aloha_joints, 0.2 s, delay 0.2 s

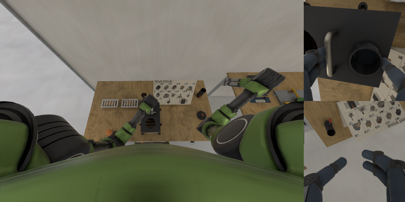R joints 46 17 118 0 -104 -117, 481 -521 487, 51 30 -81, 5 93 37, 27, tips 0 -23 145, 12 22 147, -12 22 146. L joints -37 -5 103 -20 -73 -142, 403 10 232, -13 1 -99, 99 0 -13, 90, tips 0 54 145, 12 -53 147, -12 -53 147. Torso joints 738. Base. Head 0 66. Camera 93 -2 1070, 41 0 -91, 0 -100 0
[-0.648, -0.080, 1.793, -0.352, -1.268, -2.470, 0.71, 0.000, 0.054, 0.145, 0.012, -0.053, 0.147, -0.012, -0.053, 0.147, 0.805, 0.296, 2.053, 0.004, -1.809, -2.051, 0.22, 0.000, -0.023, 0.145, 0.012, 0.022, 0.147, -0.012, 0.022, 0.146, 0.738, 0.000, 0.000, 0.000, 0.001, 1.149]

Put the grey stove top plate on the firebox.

[-0.644, -0.074, 1.794, -0.345, -1.285, -2.474, 0.77, 0.000, 0.058, 0.145, 0.012, -0.057, 0.147, -0.012, -0.057, 0.147, 0.805, 0.296, 2.053, 0.004, -1.809, -2.050, 0.22, 0.000, -0.023, 0.145, 0.012, 0.022, 0.147, -0.012, 0.022, 0.146, 0.738, 0.000, 0.000, 0.000, 0.001, 1.149]
